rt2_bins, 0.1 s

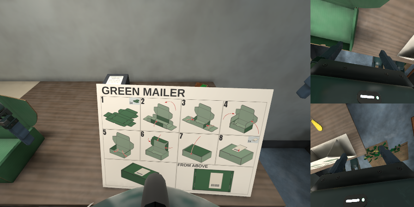R 333 -379 272, 6 -1 -100, -18 -98 -1, 96. L 305 392 146, 0 1 -100, 0 -100 -1, 110. Base. Head 0 42. Camera 113 -1 444, 74 0 -67, 0 -100 0

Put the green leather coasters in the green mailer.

0 128 128 128 128 128 128 32 128 128 128 128 128 128 0 130 117 128 128 128
